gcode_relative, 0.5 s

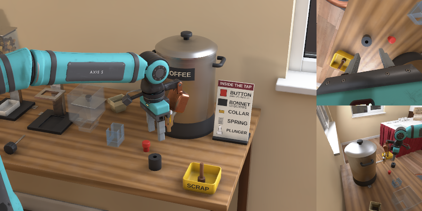R 345 -382 927, 4 -4 -100, 83 55 1, 56. Base. Camera -1035 -530 1731, 89 9 -46, 9 -100 -2

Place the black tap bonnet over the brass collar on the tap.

G91 G1 X-5.0 Y1.8 Z-40.4 A1.0 B1.2 C-1.6 S55.7
